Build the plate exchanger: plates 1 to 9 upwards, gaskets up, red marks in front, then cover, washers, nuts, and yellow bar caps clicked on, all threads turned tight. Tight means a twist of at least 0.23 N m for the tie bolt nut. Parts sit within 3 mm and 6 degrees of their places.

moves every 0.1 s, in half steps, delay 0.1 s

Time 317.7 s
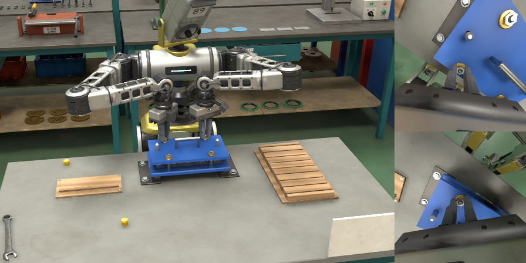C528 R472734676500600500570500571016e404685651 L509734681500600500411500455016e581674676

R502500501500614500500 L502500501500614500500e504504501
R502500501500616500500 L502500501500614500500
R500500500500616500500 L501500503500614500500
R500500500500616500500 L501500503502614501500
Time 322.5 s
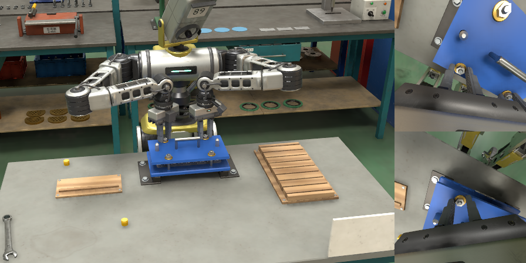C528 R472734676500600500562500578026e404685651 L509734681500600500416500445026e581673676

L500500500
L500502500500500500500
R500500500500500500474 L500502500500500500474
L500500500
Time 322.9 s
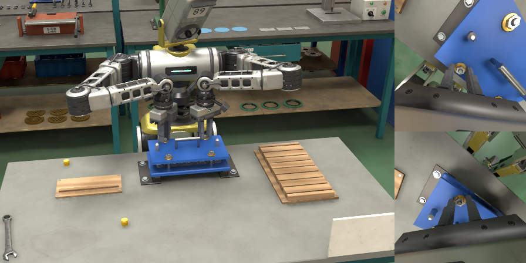C528 R472734676500600500553500585026e404685651 L509734681500600500423500436026e581673676

hold
hold
hold
hold
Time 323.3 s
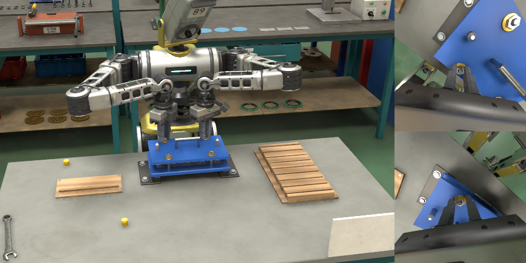C528 R472734676500600500552500585026e404685651 L509734681500600500423500436016e581673676

hold
hold
R501500503500508500500 L500500500500508500500
R501500503500546500500 L500500500500544500500
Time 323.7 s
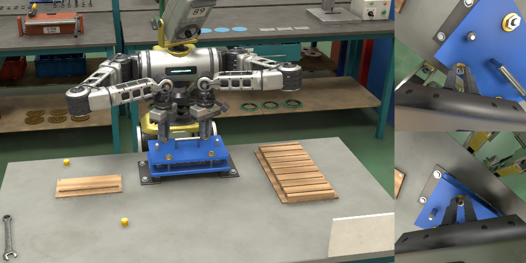C528 R472734676500600500554500584016e404685651 L509734681500600500422500437016e581673676

R501500503500586500500e496494499 L500500500500586500500
R501500503501606498500 L502500501500606500500
R501500503501612498500 L502500501500610500500
R501500503500612500500 L502500501500612500500
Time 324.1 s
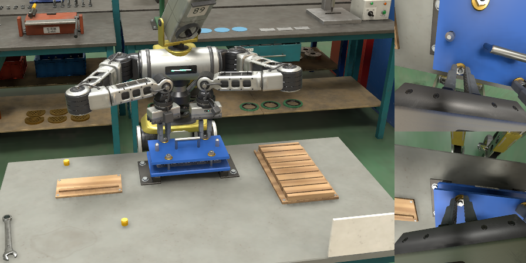C528 R472734676500600500592500540016e404684651 L509734681500600500400500491016e581674676

R499500502500612500500 L502500501500612500500
R499500502500612500500e498496499 L502500501500612500500
R499500502500612500500 L502500501500612500500
R499500502500610500500 L502500501500610500500
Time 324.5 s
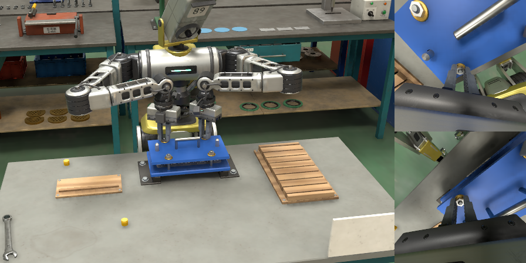C528 R472734676500600499587500452016e405684651 L509734681500600500432500574016e581676676

R499500502501610498500 L502500501500610500500
R499500502501612498500 L502500501500612500500e502500501
R499500502500612500500 L502500501500612500500
R497500501502612501500e500490500 L502500501500612500500
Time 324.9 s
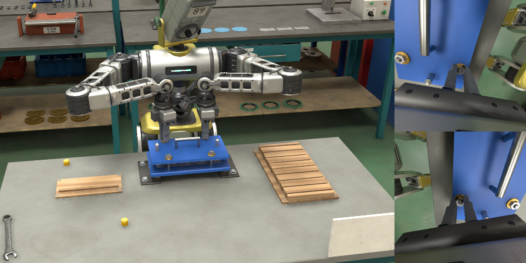C528 R472734676500600499526499403016e405684651 L509734681500600500506500600016e581677676

R497500501502612501500 L502500501500612500500e496502501
R497500503500612500500 L502500501500612500500
R499500504500612500500 L502500501500612500500
R499500504502612501500 L502500501500610500500
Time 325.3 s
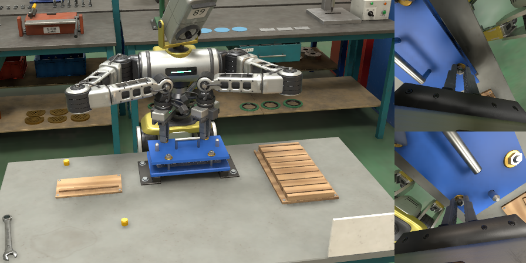C528 R472734675500600499448499415016e405682651 L509734681500600501576500565016e581678676

R499500504503612499500 L502500501498610499500
R499500504503612499500 L502500501498612499500e496498499
R499500504502608501500 L502500501500610500500
R499500504502588501500 L502500501500590500500
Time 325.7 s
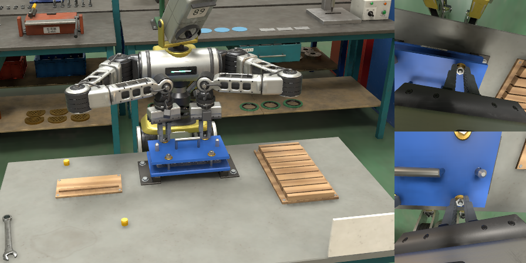C528 R472734675500600499403500477016e404682651 L509734681500600500600500491016e581678676

R499500504500566500500 L502500501500566500500
R499500504500556500500 L502500501500556500500
R501500504500550500500 L502500501500552500500
R501500504503534499500 L502500501500534500500
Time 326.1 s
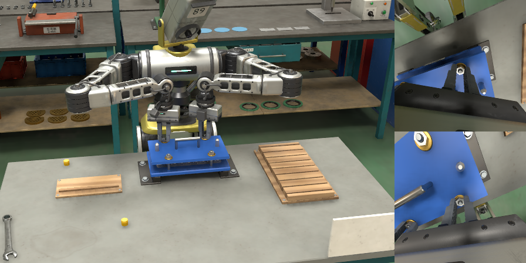C528 R472734676500600499402500519017e405682651 L509734681500600500587500451017e581679676

hold
R499500502
hold
R499500502500504500510 L502500501499504497510
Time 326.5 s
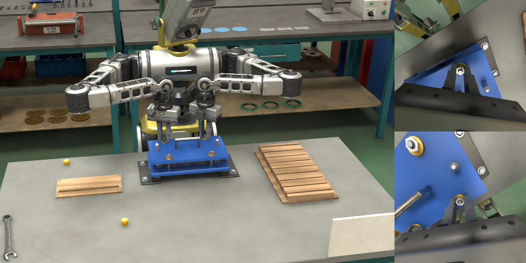C528 R472734676500600500403500524017e404682651 L509734681500600500584500446017e581679676

R499500502500504500509 L502500501499504497509
L500498500500502500500
R501500498500500500500
R500498500
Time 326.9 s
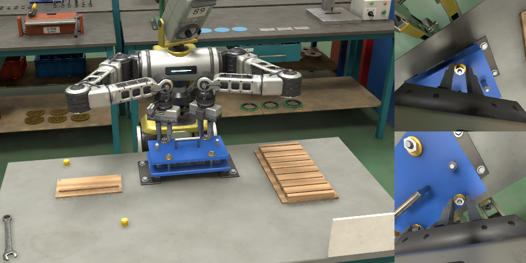C528 R472734676500600500403500526026e404682651 L509734682501600500584500445026e581679676

R500494500 L498496499
R500488500500496500500 L498488499500496500500
R499476496500478500500 L501476498500478500500
R501464492500456500500 L502464494500456500500
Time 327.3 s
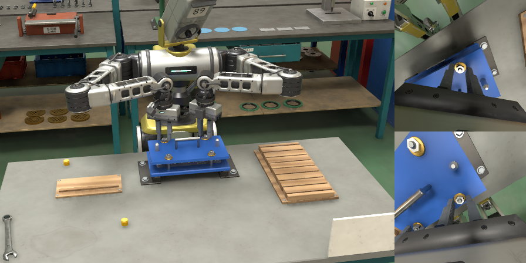C528 R472732676500600500403500523026e404682651 L509732681501600500585500448026e581678675

R503458484499430502500 L503458486500430500500e506464506
R504456474499410502500 L504456476500410500500
R506464462500400500500 L506464462500400500500
R508476452500398500500 L508476452500398500500
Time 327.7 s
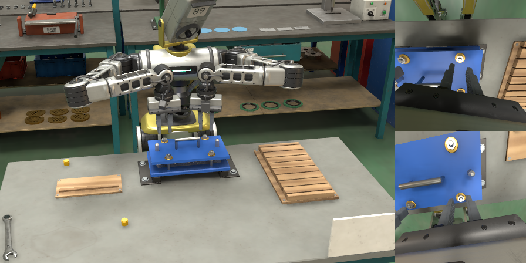C528 R473723672500600499405500469026e404678651 L510724678500600500600500500026e582672677

R508490444500398500500 L509488442500398500500
R509496440500398500500 L510496438500398500500e501486504
R510502438500396500500 L511502436500398500500
R509504440499396502500 L510506438500398500500
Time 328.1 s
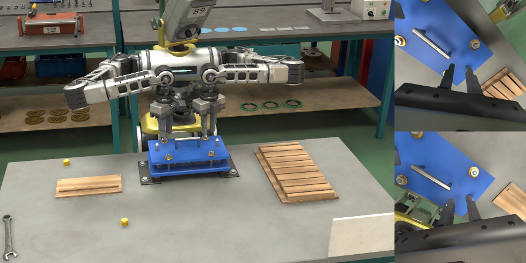C528 R475721660501600500451500413026e404680651 L512721665500600501573500568026e583669678

R508514446499398502500 L508516444500398500500
R508524452498398499500 L506526451498398499500e495500496
R506536464498396499500 L505536466499398497500
R504542476500400500500e502520501 L504540476500402500500
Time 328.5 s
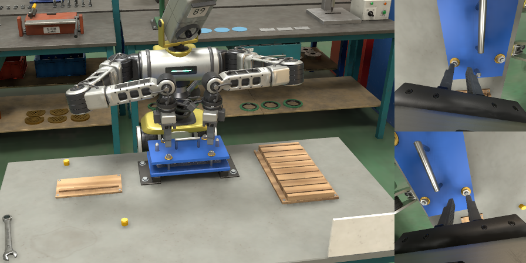C528 R476725648500600500524500403026e405683651 L514725654500600500506500600026e582669677

R503540486500414500500e497512501 L502540488500414500500
R503534492498432499500 L502532494500434500500
R501524498498462499500 L500522500500462500500
R500514500500486500500 L501512498
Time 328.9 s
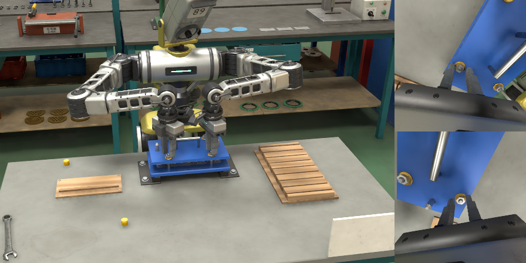C528 R477733646500600500573500431026e406687651 L514733652500600501452499588026e581672677

L500506500
hold
hold
R500500500500502500474 L500500500500500500474
hold
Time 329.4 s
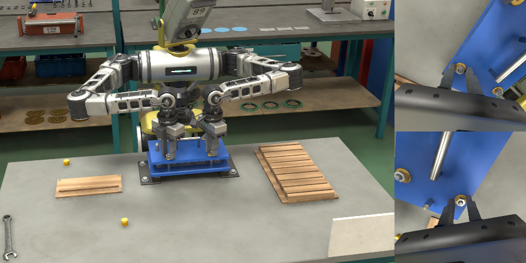C528 R477734646500600500574500433026e405687651 L514734651500600500450500586026e581673676

R500500500500500500500
hold
R499500502500512500500 L500500500500512500500
R499500502500532500500 L500500500500532500500
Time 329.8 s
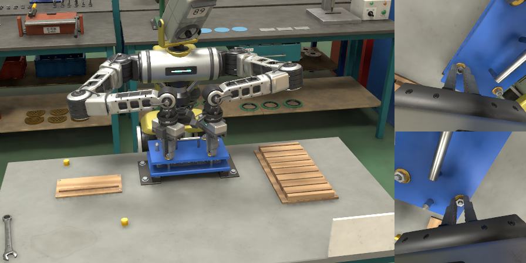C528 R477734646500600500574500433016e405687651 L514734651500600500450500586016e581673676

R499500502500546500500 L500500500500548500500
R499500502500554500500 L500500500500554500500
R499500502500556500500 L500500500500554500500e500498500
R497500501500554500500 L500500500500554500500
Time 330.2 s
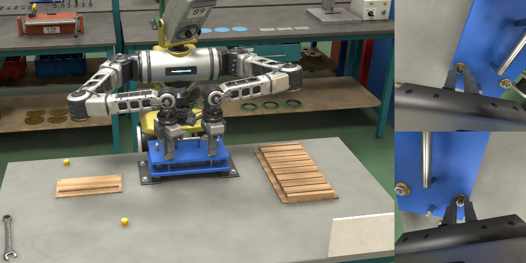C528 R477734646500600500548500412016e405688651 L514734651500600500481499598016e581673676

R497500501500542500500 L500500500500542500500
R497500501502524501500 L500500500500522500500
hold
hold
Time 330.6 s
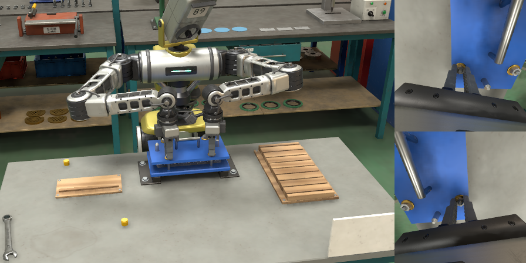C528 R477734645500600499527499404016e405688651 L514734651500600501504499600016e581673676

R497500503502522501500 L499500502500520500500
R497500503502540501500 L499500502500540500500
R497500503502546501500 L499500502500548500500
R497500503500544500500 L499500502500544500500
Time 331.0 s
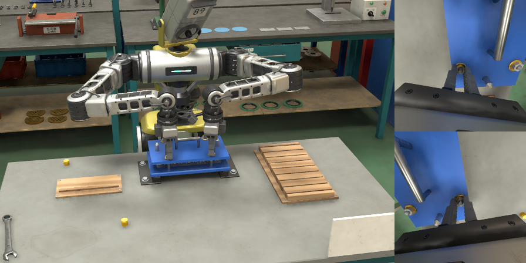C528 R477734645500600499510499401016e405689651 L514734651500600501521499598016e581674676

R497500503502530501500 L499500502500528500500
R497500503502514501500
hold
hold
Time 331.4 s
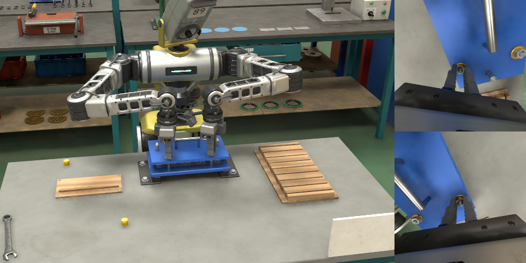C528 R477734645501600499494499400016e405689651 L514734651500600501536499593016e581674676

R497500503502522501500 L499500502500520500500
R497500503502540501500 L499500502500540500500e500498500
R497500503502546501500 L499500502500548500500
R499500504502544501500 L499500502499544502500
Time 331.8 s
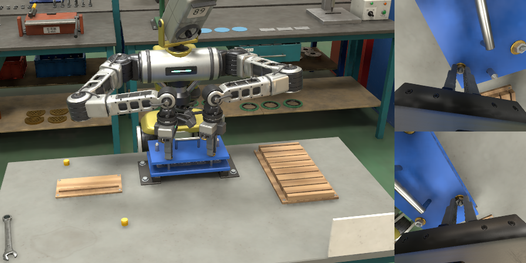C528 R477734645500600499481499402016e405689651 L514734651500600501548499588016e581674676

R499500504502530501500 L499500502499528502500
L499500502500514500500
hold
hold
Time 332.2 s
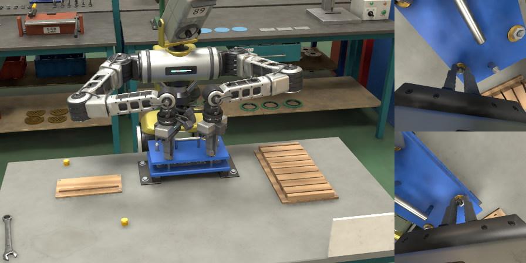C528 R477734645500600499462499407016e406689651 L514734651500600501564500576017e582675676

hold
hold
R499500504502522501500 L499500502500514500500
R499500504502540501500 L499500502500522500500
R499500504502548501500e498494499 L501500503500526500500
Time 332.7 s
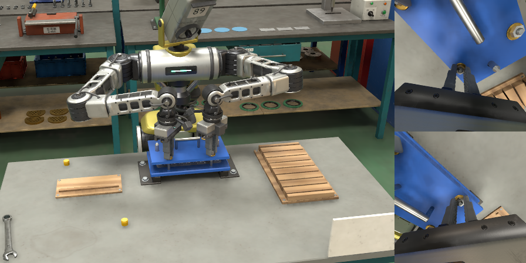C528 R477734645500600499450499413016e406690651 L514734651500600500569500572017e582675676

R499500504502546501500 L502500501500526500500
R499500504502530501500 L502500501500518500500
hold
L499500502
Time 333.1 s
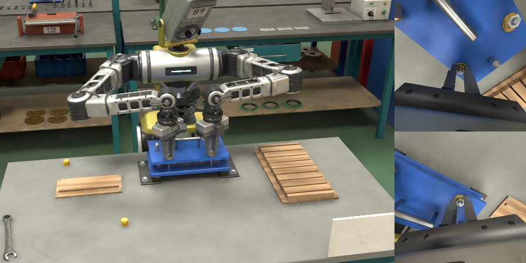C528 R477734645500600499435500424016e406689651 L514734651500600500577500564018e582675676

hold
R499500504500508500500
R499500504500522500500
R499500504502540501500
R499500504502548501500
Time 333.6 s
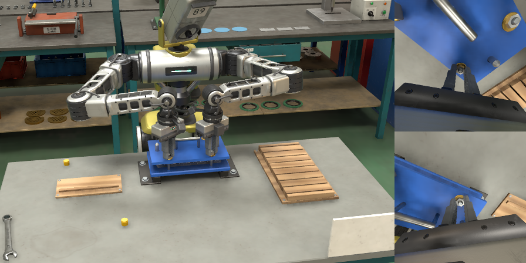C528 R477734645500600499428499430016e405689651 L514734651500600500577500564018e582675676

R499500504502546501500
R499500504502532501500
hold
hold
